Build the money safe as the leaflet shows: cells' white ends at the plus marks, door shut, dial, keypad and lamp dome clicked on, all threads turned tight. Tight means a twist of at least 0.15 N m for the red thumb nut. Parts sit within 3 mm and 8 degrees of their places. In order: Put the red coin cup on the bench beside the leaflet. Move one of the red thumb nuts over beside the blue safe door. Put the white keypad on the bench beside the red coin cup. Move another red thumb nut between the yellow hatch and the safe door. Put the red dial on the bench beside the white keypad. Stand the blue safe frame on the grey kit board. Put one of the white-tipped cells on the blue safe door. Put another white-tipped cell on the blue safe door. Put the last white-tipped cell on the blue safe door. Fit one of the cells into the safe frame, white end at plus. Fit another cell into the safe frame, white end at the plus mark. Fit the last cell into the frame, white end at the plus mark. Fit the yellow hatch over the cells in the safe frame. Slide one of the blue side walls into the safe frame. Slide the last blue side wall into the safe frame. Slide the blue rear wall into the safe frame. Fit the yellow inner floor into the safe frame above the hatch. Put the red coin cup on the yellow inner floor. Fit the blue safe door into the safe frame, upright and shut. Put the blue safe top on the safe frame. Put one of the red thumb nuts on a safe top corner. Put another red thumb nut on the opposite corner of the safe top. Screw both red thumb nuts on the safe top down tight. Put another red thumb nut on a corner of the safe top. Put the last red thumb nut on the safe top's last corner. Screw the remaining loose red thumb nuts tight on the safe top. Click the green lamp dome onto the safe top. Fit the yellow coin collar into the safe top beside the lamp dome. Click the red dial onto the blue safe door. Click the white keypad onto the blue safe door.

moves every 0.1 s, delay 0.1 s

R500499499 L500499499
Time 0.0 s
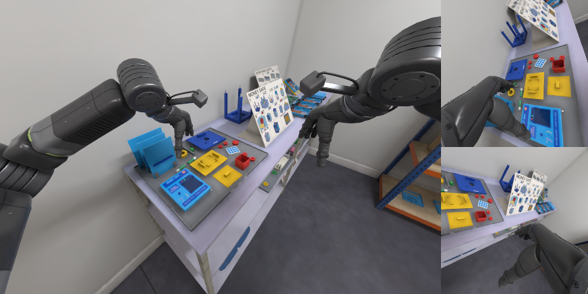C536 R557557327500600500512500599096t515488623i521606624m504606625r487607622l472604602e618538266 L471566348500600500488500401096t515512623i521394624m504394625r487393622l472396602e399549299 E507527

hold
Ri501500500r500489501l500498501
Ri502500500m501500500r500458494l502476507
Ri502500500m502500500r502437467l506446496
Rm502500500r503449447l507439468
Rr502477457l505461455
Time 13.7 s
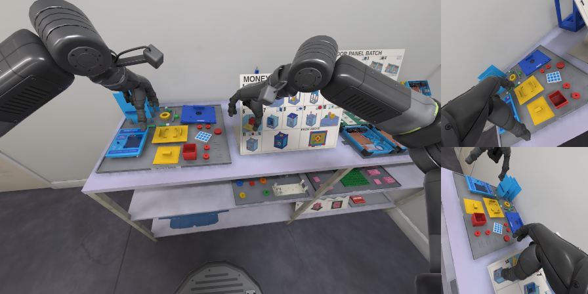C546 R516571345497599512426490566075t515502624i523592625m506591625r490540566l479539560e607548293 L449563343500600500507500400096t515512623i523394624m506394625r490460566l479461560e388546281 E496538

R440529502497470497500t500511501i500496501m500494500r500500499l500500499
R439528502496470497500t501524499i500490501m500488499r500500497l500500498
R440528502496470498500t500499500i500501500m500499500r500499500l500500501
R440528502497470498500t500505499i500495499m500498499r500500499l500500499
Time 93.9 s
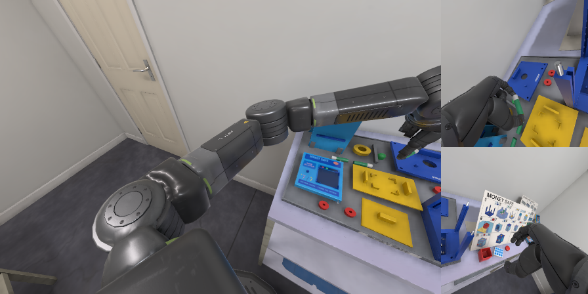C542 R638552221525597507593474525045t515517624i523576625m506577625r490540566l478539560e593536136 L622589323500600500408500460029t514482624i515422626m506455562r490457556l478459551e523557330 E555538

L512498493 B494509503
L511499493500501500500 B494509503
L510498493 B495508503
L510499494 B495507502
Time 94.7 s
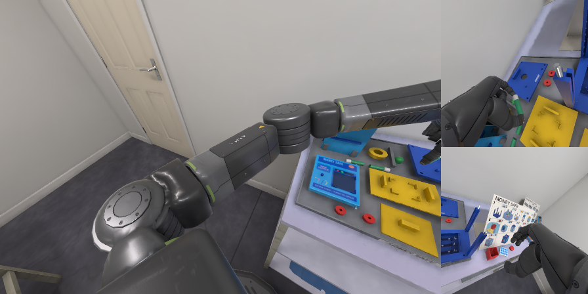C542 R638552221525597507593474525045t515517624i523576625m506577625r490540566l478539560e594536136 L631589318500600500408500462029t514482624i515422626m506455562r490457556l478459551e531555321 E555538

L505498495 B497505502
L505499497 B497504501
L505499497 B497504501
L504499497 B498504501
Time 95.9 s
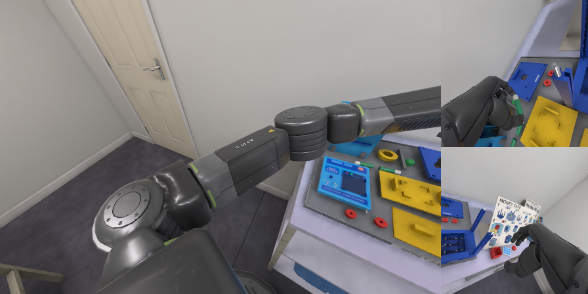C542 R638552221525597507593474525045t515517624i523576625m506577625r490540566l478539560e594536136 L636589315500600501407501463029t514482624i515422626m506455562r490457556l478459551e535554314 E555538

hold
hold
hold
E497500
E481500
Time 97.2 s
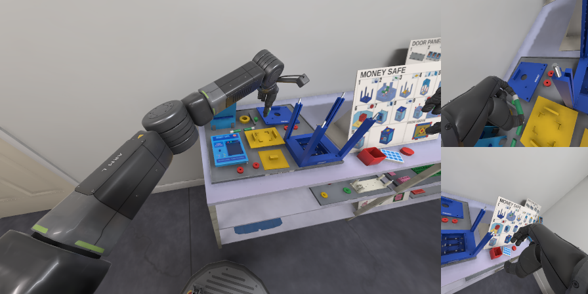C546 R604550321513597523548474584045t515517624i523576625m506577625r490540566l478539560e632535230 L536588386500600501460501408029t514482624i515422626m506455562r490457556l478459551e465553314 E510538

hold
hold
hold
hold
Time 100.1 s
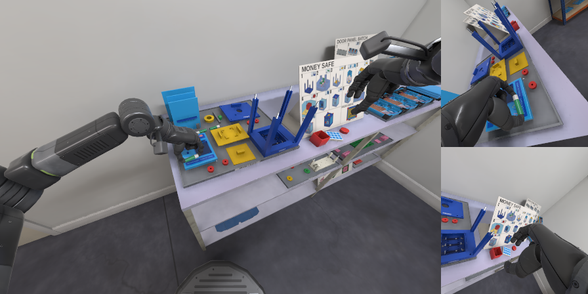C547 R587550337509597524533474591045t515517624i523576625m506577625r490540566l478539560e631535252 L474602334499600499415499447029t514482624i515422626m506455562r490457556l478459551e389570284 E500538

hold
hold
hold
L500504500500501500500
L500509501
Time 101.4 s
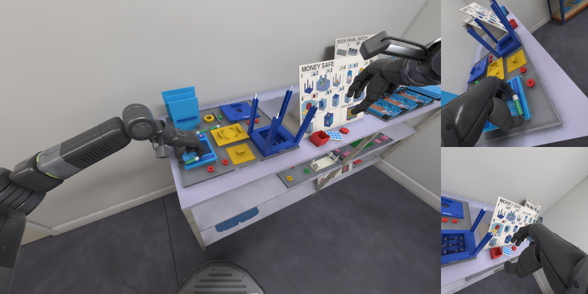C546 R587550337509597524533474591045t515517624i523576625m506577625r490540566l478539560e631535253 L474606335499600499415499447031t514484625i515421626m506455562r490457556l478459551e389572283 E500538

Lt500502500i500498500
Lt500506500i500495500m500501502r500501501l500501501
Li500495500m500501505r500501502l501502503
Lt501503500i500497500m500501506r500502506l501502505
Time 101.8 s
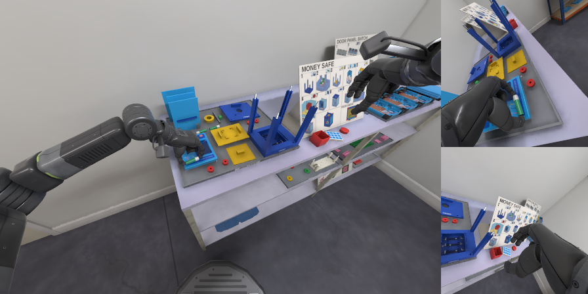C546 R587550337509597524533474591045t515517624i523576625m506577625r490540566l478539560e631535252 L474606335499600499415499447035t514487625i515418626m506455563r490457556l478459551e389572283 E500538

Li500501500m500500506r500501504
Lm500500506r500501507
Li500501500m500501505l500500502
L499497499r500501503
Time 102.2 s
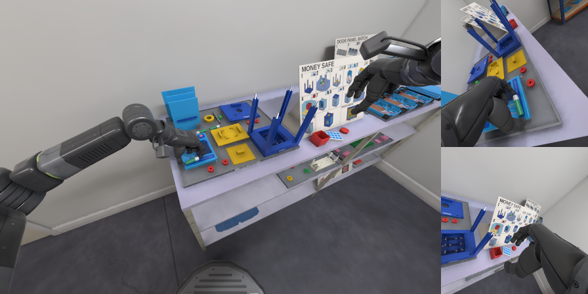C547 R587550337509597524533474591045t515517624i523576625m506577625r490540566l478539560e631535252 L474606335499600499415498447039t515490625i515417626m506456570r490459562l479461556e389572283 E500538

L499487499m500500502r500500502l500500502
L499476500l500500502
L500470500
L500472499
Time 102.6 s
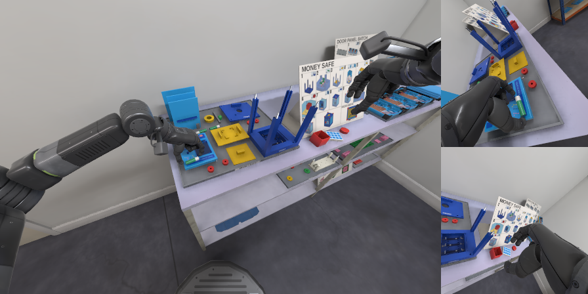C547 R587550337509597524533474591045t515517624i523576625m506577625r490540566l478539560e631535252 L474601335499600499415499447038t515490625i515417626m506456574r490460566l478461558e389570284 E500538

L499480499
L499488499
hold
hold
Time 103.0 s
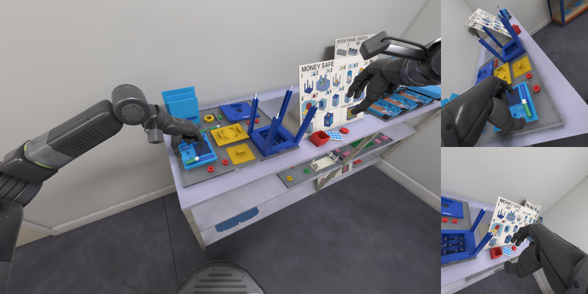C546 R587550337509597524533474591045t515517624i523576625m506577625r490540566l478539560e631535253 L474593335499600499415499447038t515490625i515417626m506456574r490460566l478461559e390567286 E500538

hold
L509501523503501501500
L518503547506502503500
L524505562507502504500e541496531
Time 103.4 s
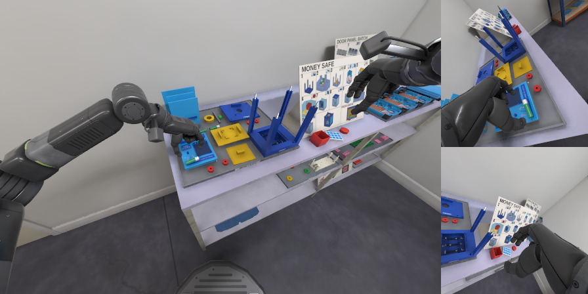C546 R587550337509597524533474591045t515517624i523576625m506577625r490540566l478539560e631535253 L475593338499600500415499448038t515490625i515417626m506456574r490460566l478461559e391567287 E500538

L525505563508502504500
L524505563509502504500
L524505562509502504500
L523505562509502504500
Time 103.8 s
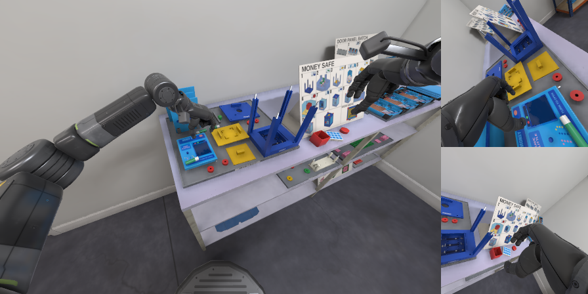C547 R587550337509597524533474591045t515517624i523576625m506577625r490540566l478539560e631535252 L484596362494599509413499450038t515490625i515417626m506456574r490460566l478461559e408566298 E500538

L522505559509502504500
L517509545507501503500
L510511528505501502500
L503509513
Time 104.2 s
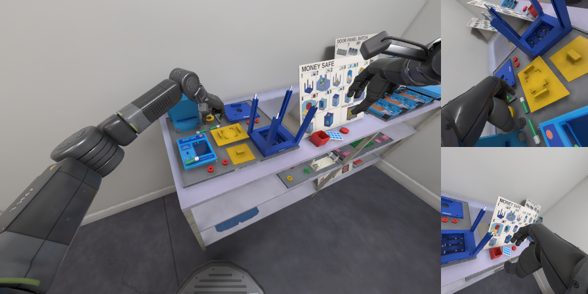C547 R587550337509597524533474591045t515517624i523576625m506577625r490540566l478539560e631535252 L493599385489598518412499452038t515490625i515417626m506456574r490460566l478461559e429563306 E500538

L500506505
hold
hold
hold
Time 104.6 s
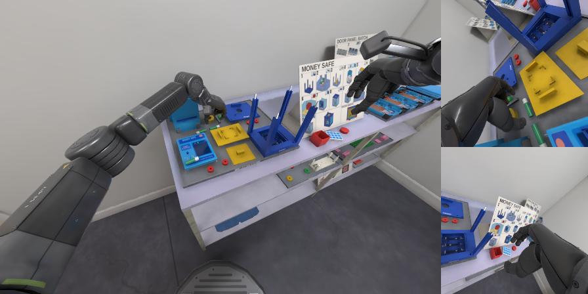C547 R587550337509597524533474591045t515517624i523576625m506577625r490540566l478539560e631535252 L494602388488597520412499453038t515490625i515417626m506456574r490460566l478461559e433564306 E500538

hold
hold
L499510499501499499500
L499522499
L499527498e499512498
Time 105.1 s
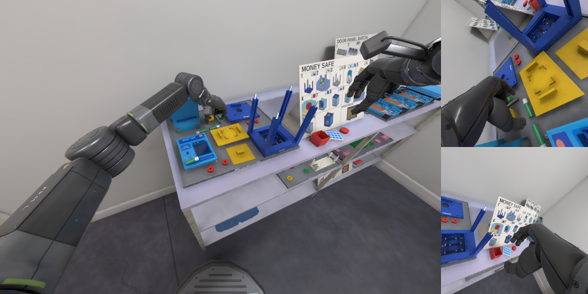C547 R587550337509597524533474591045t515517624i523576625m506577625r490540566l478539560e631535252 L494603389488597521412500452038t515490625i515417626m506456574r490460566l478461559e433565306 E500538

L499521499
L499511499
hold
hold
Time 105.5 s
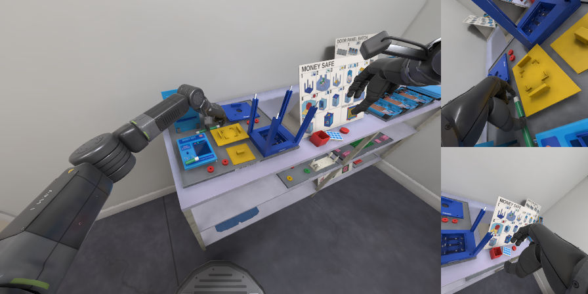C547 R587550337509597524533474591045t515517624i523576625m506577625r490540566l478539560e631535252 L494612388489597521412500452038t515490625i515417626m506456574r490460566l478461559e433569305 E500538

Lt500498500i500502500
Lt500496500i500504500
L499499499t500496500i500504500
Lt500496500i500505500
Lt500496500i500505500
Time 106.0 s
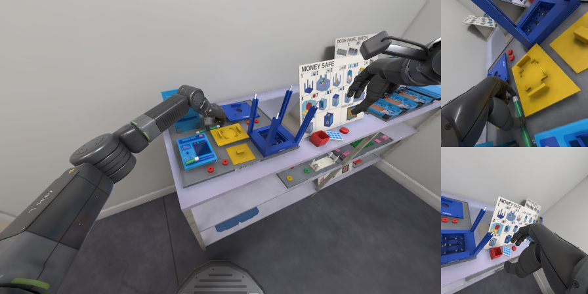C547 R587550337509597524533474591045t515517624i523576625m506577625r490540566l478539560e631535252 L494612388489597521412500452034t515487625i515420626m506456574r490460566l478461559e433569305 E500538

Li500505500
Lt500498500i500503500
Lt501492499i501508499m500500498r500500498l501500499
Lt501487498i501513498m500500497r500500497l501500497
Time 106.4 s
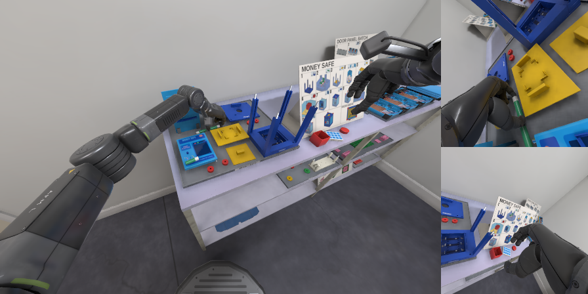C547 R587550337509597524533474591045t515517624i523576625m506577625r490540566l478539560e631535252 L494612388489597521412500452031t515486625i515423626m506456574r490460566l478461559e433569305 E500538

Lt501486498i501514498m500500497
Lt500484498i501516497m500500497r500500497l501500497
Lm500500497r500500497
L499497499i502516497m500500497l500499498
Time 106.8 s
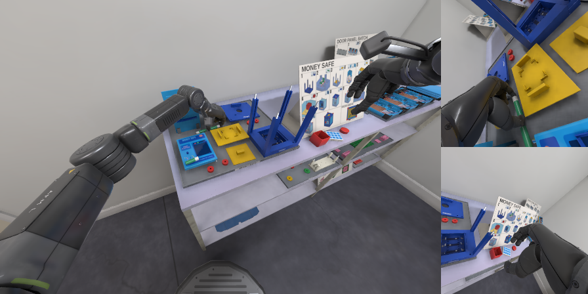C547 R587550337509597524533474591045t515517624i523576625m506577625r490540566l478539560e631535252 L494612388489597521412500452029t515484625i515424626m506456570r490460563l479461556e433569305 E500538

L499495499m500500497r500500497l500500498
L499490499
L499478498t501484497m500500497r500500497l500499498
L499467498
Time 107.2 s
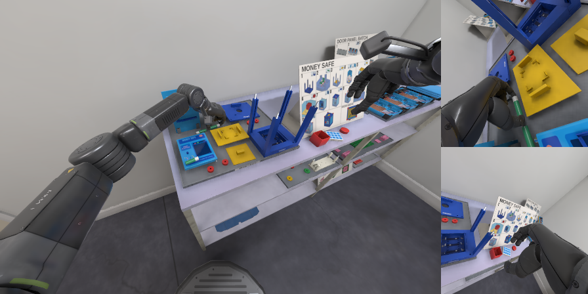C547 R587550337509597524533474591045t515517624i523576625m506577625r490540566l478539560e631535252 L494610388489597521412500452029t515484625i515424626m506456567r491460559l479461553e432568305 E500538

L499463499m500500497r499499498
L499468499
L499479499m500499498l500499499
L499488499t501485498r500499499
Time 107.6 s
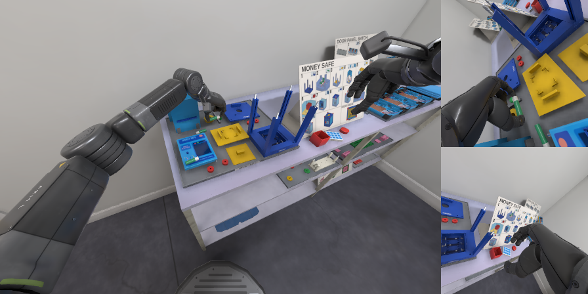C547 R587550337509597524533474591045t515517624i523576625m506577625r490540566l478539560e631535252 L494597388489597522412501452029t515484624i515424626m506456564r490459557l479459552e432563306 E500538

L499495499
hold
Lr500499499
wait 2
L493498479497500498500
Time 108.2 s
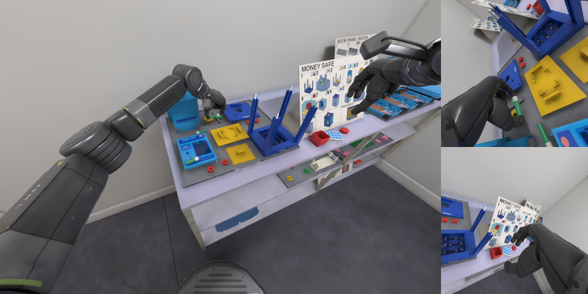C547 R587550337509597524533474591045t515517624i523576625m506577625r490540566l478539560e631535252 L494596388489597521412500452030t515484624i515424626m506455563r490458556l478458551e433561306 E500538

L486497460494501496500e459508490
L480497447492501494500e448510486
L480497446491501494500
L481498446491501494500
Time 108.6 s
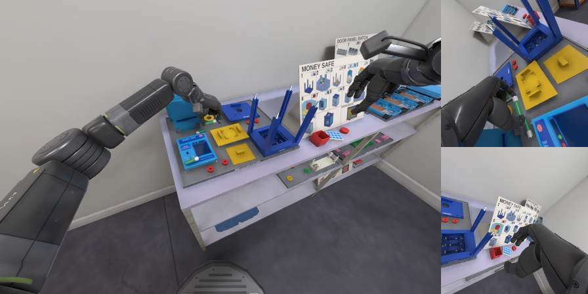C547 R587550337509597524533474591045t515517624i523576625m506577625r490540566l478539560e631535252 L489595374494599515412502453030t515484624i515424625m506455563r490458556l478458551e420563303 E500538

L482498448491502494500
L485502453492502495500
L487507462493501496500
L492513476
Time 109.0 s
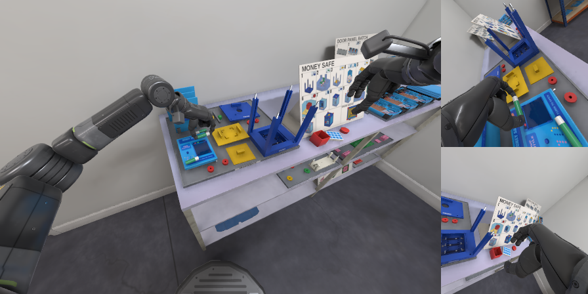C547 R587550337509597524533474591045t515517624i523576625m506577625r490540566l478539560e631535252 L484595355501600505411503454030t515484624i515424625m506455563r490458556l478458551e405568296 E500538

L496517489
L499514497
L499508499499500500500
hold
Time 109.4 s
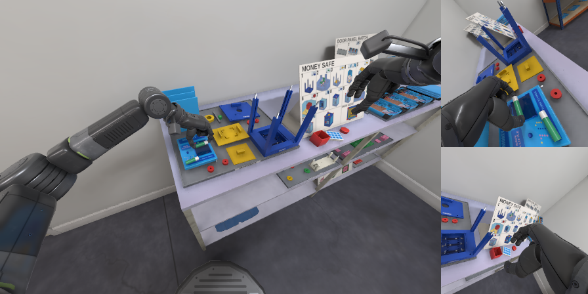C547 R587550337509597524533474591045t515517624i523576625m506577625r490540566l478539560e631535252 L482601350503600502411503454030t515484624i515424625m506455563r490458556l478458551e400572293 E500538

L499500499
Lt502484497
hold
hold
L499504500500500499500
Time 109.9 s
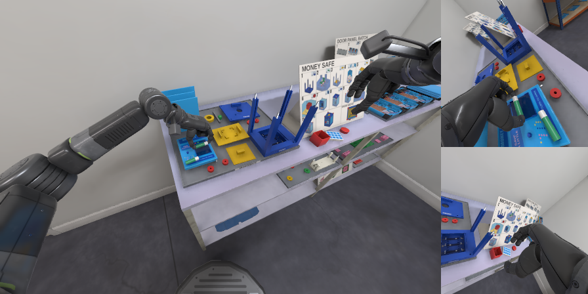C547 R587550337509597524533474591045t515517624i523576625m506577625r490540566l478539560e631535252 L482601350503600501411503454029t515484624i515424625m506455563r490458556l478458551e401572293 E500538

L498509500
L498511500
L499507500
hold
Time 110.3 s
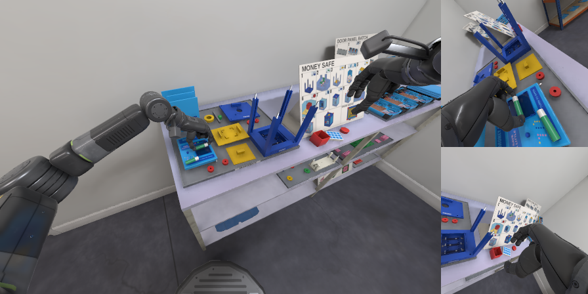C547 R587550337509597524533474591045t515517624i523576625m506577625r490540566l478539560e631535252 L482604351503600501411504454029t516484624i515424625m506455563r490458556l478458551e400574292 E500538

L499501499t501489499i501512498
L499501499500501500500t500496500i500504500
Lt500501500i500499500
Lt500501500i500499500
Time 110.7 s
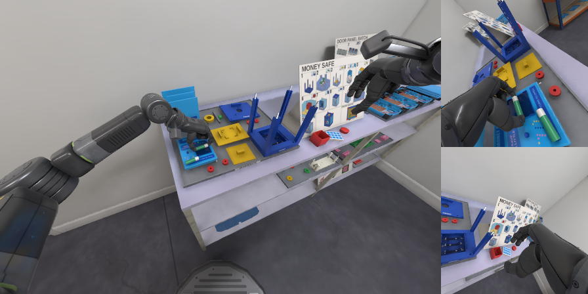C547 R587550337509597524533474591045t515517624i523576625m506577625r490540566l478539560e631535252 L482605351503600501411503454030t516485624i515424626m506455563r490458556l478458551e400574292 E500538

Lt500502500i500498500
Lt500503500i500498500
Lt500506500i501495500m500501502r500501501l500501501
Lt499507500i500495500m500501505r500503503l501502503
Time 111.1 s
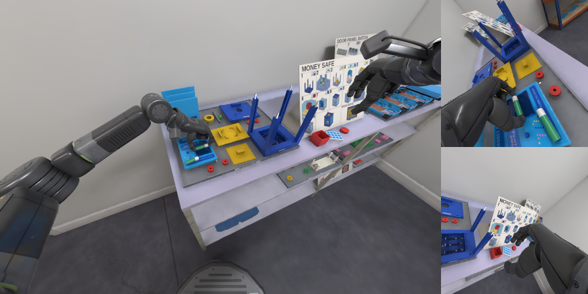C547 R587550337509597524533474591045t515517624i523576625m506577625r490540566l478539560e631535252 L482605351503600501411503455033t516486624i515421626m506455563r490458556l478458551e401574292 E500538

Li500497500m500502507r500502506l500502505
Lt499505500m500501507
Lm500500506r500500503
Lr500500502l501500502
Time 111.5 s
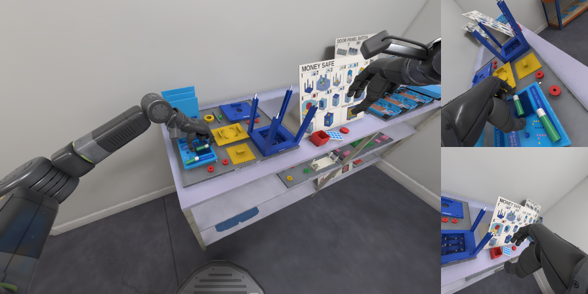C547 R587550337509597524533474591045t515517624i523576625m506577625r490540566l478539560e631535252 L482605351503600501411503455039t515491624i515416626m506457570r490460561l478461556e401574292 E500538

L499498499m500499502r500500502
L499488498m500500501r500500502l501500502
L499477499t500500501r500500502l500500502e499487503
L499469499t500497500r500500502
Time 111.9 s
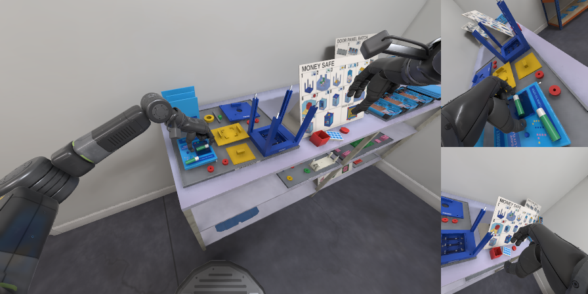C547 R587550337509597524533474591045t515517624i523576625m506577625r490540566l478539560e631535252 L482604351503600501411503455042t515493624i515416626m506456574r490460564l479461558e401574292 E500538

L499471499
L499479499l500500501
L500488499
hold
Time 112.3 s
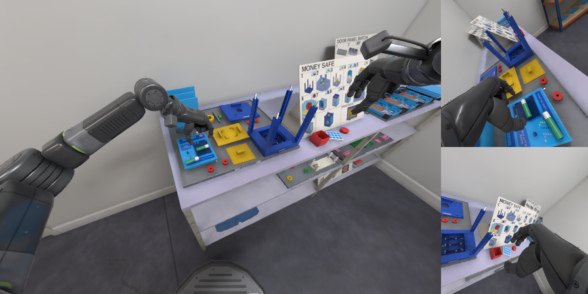C547 R587550337509597524533474591045t515517624i523576625m506577625r490540566l478539560e631535252 L482594351503600501411504455038t515490624i515416626m506457574r490460566l478461559e401569294 E500538

L499497499
L499498499
hold
hold
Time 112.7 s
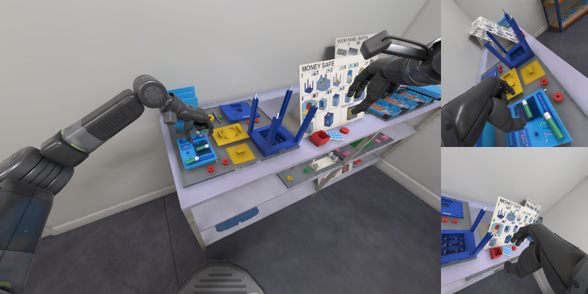C547 R587550337509597524533474591045t515517624i523576625m506577625r490540566l478539560e631535252 L482593351503600501411503455038t515490624i515416626m506457574r490460566l478461560e401568294 E500538

L498504521513499507500
L497509543525498514500
L497511556531498519500
L497512554530498518500
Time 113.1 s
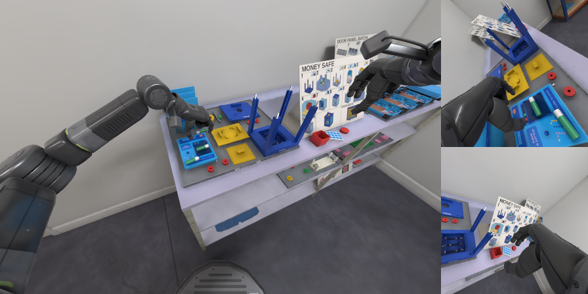C547 R587550337509597524533474591045t515517624i523576625m506577625r490540566l478539560e631535252 L481595359495599516411503454038t515490624i515416626m506457574r490460566l478461560e403567295 E500538

L497513542525498514500
L498515527517499509500
L498512513509499505500e504503501
L499507504
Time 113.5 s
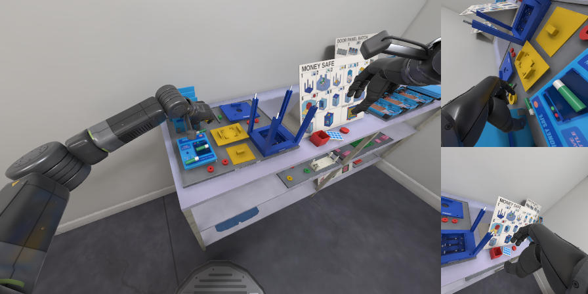C547 R587550337509597524533474591045t515517624i523576625m506577625r490540566l478539560e631535252 L480600377476586545412500453038t515490624i515416626m506457574r490460566l478461560e408569298 E500538

L499502500
hold
hold
L497508503
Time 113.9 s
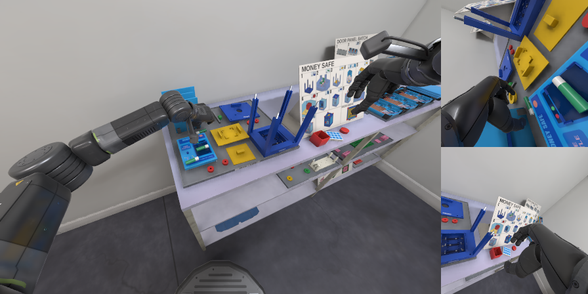C547 R587550337509597524533474591045t515517624i523576625m506577625r490540566l478539560e631535252 L480602379474584548412500452038t515490624i515416626m506457574r490460566l478461560e409569298 E500538

L496516506
L496520505
L498516502
L499514500
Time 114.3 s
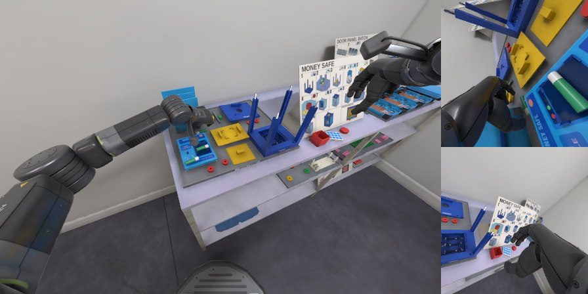C547 R587550337509597524533474591045t515517624i523576625m506577625r490540566l478539560e631535252 L479607380474584548412500452038t515490624i515416626m506457574r490460566l478461560e409571298 E500538

L499513499
L499508499
hold
hold
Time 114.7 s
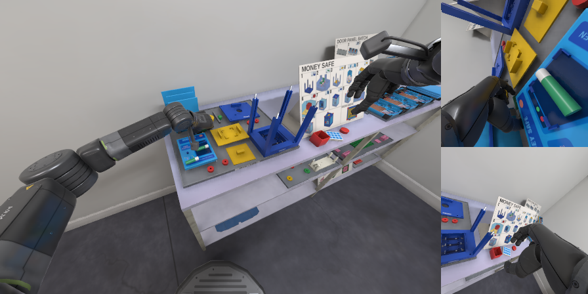C547 R587550337509597524533474591045t515517624i523576625m506577625r490540566l478539560e631535252 L479612381474584548412500452038t515490624i515416626m506457574r490460566l478461560e410574297 E500538

Lt500498500i500502500
Lt500496500i500504500
Lt500496500i500504500
Lt500496500i500504500
Lt500496500i500505500
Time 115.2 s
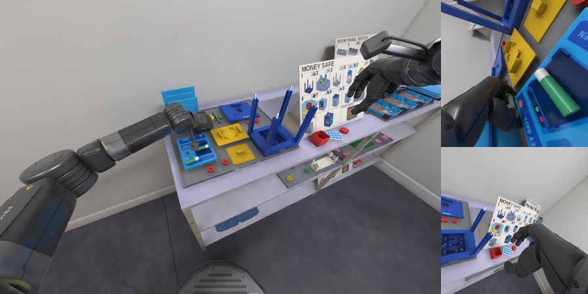C547 R587550337509597524533474591045t515517624i523576625m506577625r490540566l478539560e631535252 L479612381474584548412500452033t515486624i515420626m506457574r490460566l478461560e410574297 E500538

Lt500496500i500505500
Lt500501500i500501500
Lt501495500i501506499l501500499
Lt501489499i501511498m500500497r500500497l501500497
Lt501485498i501514498
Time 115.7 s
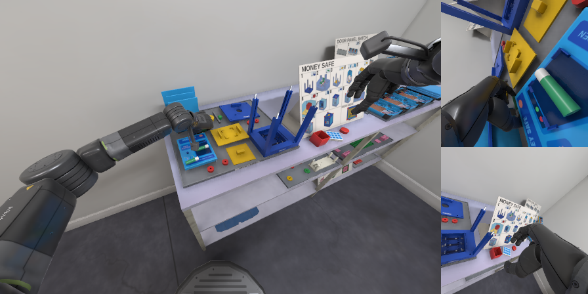C547 R587550337509597524533474591045t515517624i523576625m506577625r490540566l478539560e631535252 L479612381474584548412500452030t515485624i515423625m506457574r490460566l479461559e410574297 E500538

Lt501485498i501513498m500500497r500500497l501500497
Lt501484498i501515498m500500497r500500497l500500498
L499498499m500500497r500500497l500500498
L499496499m500500497r500500497l500500498
